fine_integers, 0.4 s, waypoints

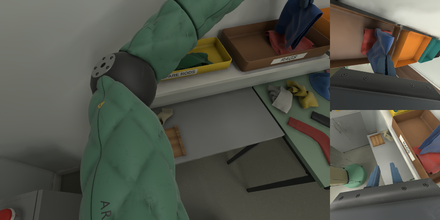R 609 -318 458, 23 64 -73, 97 -17 16, 29. L 817 -283 526, 1 -51 -86, 4 -86 51, 3. Base. Camera 417 211 748, 52 -9 -85, -21 -98 -3
60873,-31779,45843,-19639,-17557,-9160,2887,81679,-28285,52589,26061,499,-65,326,0,0,0

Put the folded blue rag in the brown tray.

60878,-31752,45861,-19639,-17560,-9159,2887,81307,-17621,44943,26225,464,-101,0,-8,0,-1
